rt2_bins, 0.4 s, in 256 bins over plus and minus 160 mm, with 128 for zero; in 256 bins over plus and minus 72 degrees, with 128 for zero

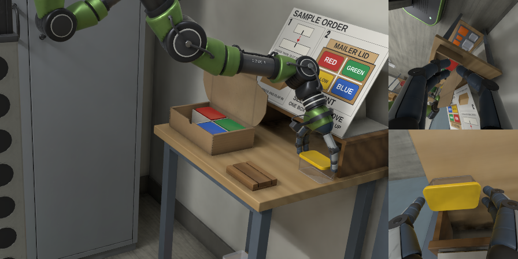R 648 -442 55, 17 -1 -99, 3 100 0, 111, tips 0 -65 145, 12 63 147, -12 63 147. L 520 164 237, -3 -42 -91, 92 35 -19, 10, tips 0 14 145, 12 -13 146, -12 -13 146. Base. Camera -434 -1483 706, 50 78 -38, 85 -52 7

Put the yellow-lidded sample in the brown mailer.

0 128 128 128 128 128 128 77 128 138 128 128 119 128 128 119 128 128 128 128 128 128 128 234 128 128 128 128 128 128 128 128 128 128 128 128
